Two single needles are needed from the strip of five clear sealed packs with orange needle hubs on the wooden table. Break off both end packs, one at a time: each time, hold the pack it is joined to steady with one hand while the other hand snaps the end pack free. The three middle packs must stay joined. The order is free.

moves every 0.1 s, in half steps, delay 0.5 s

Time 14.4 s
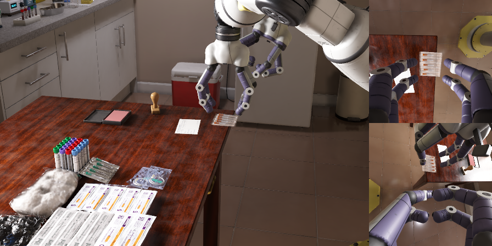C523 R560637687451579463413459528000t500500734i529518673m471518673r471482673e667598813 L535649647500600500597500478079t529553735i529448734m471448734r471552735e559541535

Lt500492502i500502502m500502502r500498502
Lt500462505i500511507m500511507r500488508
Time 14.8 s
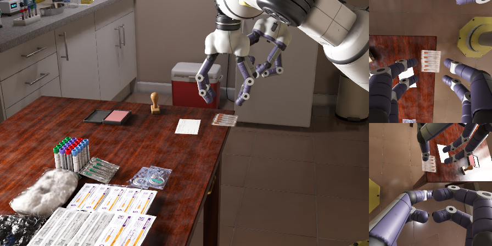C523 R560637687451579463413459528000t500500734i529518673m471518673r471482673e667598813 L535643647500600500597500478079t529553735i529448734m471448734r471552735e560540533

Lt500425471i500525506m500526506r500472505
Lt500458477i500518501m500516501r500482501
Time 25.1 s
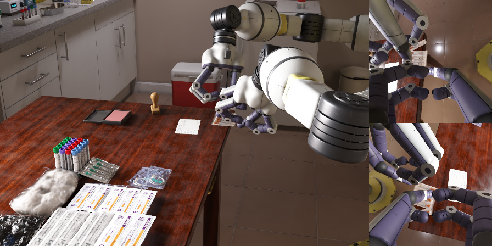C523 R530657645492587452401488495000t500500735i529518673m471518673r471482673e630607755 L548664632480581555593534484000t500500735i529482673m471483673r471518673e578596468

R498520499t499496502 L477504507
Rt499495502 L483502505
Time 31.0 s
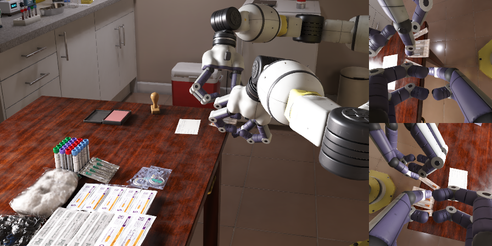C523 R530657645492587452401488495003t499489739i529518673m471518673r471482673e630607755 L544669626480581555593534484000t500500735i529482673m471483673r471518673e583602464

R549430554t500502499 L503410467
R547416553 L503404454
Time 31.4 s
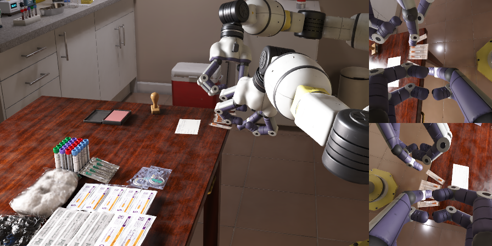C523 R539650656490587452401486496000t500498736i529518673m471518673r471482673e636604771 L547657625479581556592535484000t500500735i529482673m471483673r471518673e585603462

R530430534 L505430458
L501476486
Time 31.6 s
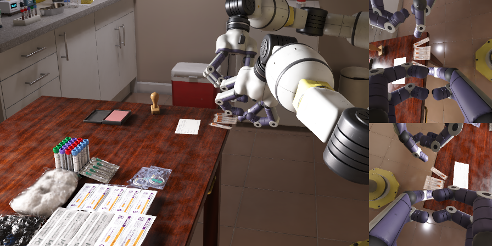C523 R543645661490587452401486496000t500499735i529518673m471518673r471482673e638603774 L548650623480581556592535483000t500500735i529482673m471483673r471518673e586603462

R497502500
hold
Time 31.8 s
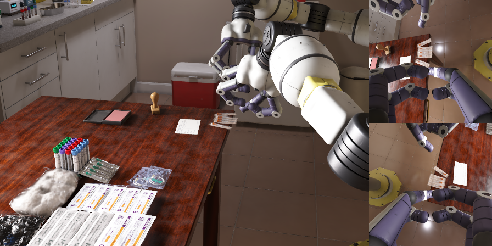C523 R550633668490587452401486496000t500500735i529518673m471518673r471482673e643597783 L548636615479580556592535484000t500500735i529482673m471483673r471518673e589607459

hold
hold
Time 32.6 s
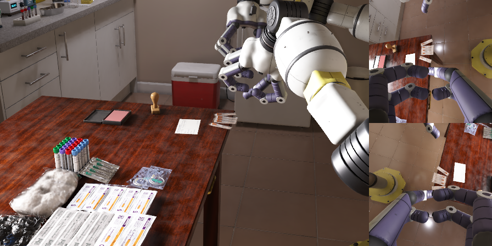C523 R553624672492587452401488495000t500500735i529518673m471518673r471482673e645592785 L549627610480581555592534483000t500500735i529482673m471483673r471518673e590607458

hold
hold
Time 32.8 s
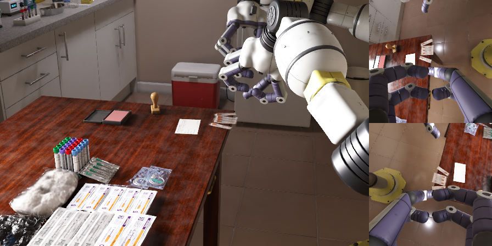C523 R554624672492587452401488495000t500500735i529518673m471518673r471482673e645592785 L549627610480581555592534483000t500500735i529482673m471483673r471518673e590607458

hold
hold
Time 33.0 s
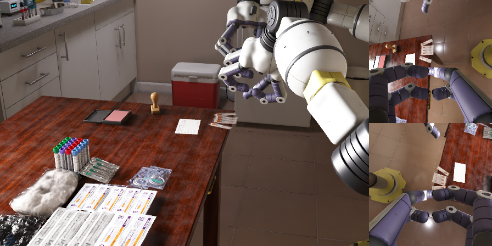C523 R554624672492587452401488495000t500500735i529518673m471518673r471482673e645592785 L549627610480581555592534483000t500500735i529482673m471483673r471518673e590607458

hold
hold
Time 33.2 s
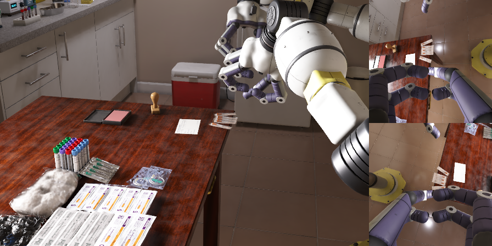C523 R554624672492587452401488495000t500500735i529518673m471518673r471482673e645592785 L549627610480581555592534483000t500500735i529482673m471483673r471518673e590607458

hold
hold
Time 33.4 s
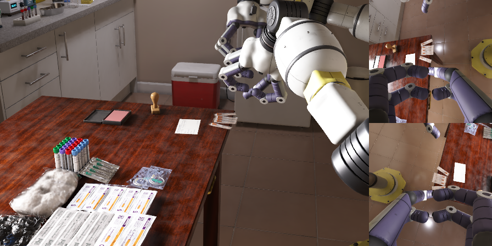C523 R554624672492587452401488495000t500500735i529518673m471518673r471482673e645592785 L549627610480581555592534483000t500500735i529482673m471483673r471518673e590607458

done
